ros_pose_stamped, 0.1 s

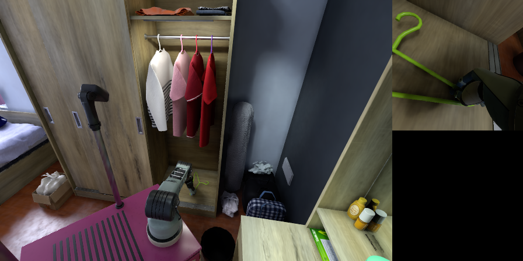R 762 422 108, -5 39 -92, 36 -85 -38, 0, tips 13 47 99, 21 44 105, 4 35 99, -8 36 47, -18 35 43. Camera 54 -645 1588, 50 70 -51, 82 -57 1
pose: {position: {x: 0.7615, y: 0.4220, z: 0.1083}, orientation: {x: -0.962, y: -0.183, z: -0.013, w: 0.202}}
gripper: {position: 0.0000}
thumb: {thumb_x: 0.0128, thumb_y: 0.0470, thumb_z: 0.0990}
index: {index_x: 0.0206, index_y: 0.0438, index_z: 0.1047}
middle: {middle_x: 0.0042, middle_y: 0.0347, middle_z: 0.0989}
ring: {ring_x: -0.0085, ring_y: 0.0365, ring_z: 0.0468}
little: {little_x: -0.0184, little_y: 0.0354, little_z: 0.0429}

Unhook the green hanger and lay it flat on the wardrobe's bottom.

pose: {position: {x: 0.7615, y: 0.4219, z: 0.1084}, orientation: {x: -0.962, y: -0.183, z: -0.014, w: 0.203}}
thumb: {thumb_x: 0.0118, thumb_y: 0.0375, thumb_z: 0.1010}
index: {index_x: 0.0211, index_y: 0.0507, index_z: 0.1051}
middle: {middle_x: 0.0042, middle_y: 0.0432, middle_z: 0.1019}
ring: {ring_x: -0.0085, ring_y: 0.0355, ring_z: 0.0487}
little: {little_x: -0.0183, little_y: 0.0344, little_z: 0.0439}
